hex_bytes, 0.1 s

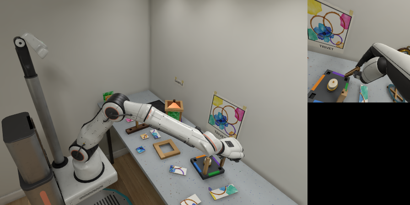R 391 740 715, 16 94 31, 93 -24 26, 2, tips 21 48 176, 23 79 178, 9 64 89, -14 61 80, -31 59 72. Base. Camera 903, 1 51 86, 100 -2 0

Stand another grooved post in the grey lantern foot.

7D87DB809834821817FFF800800800800800800800800800800800800800800800800800800
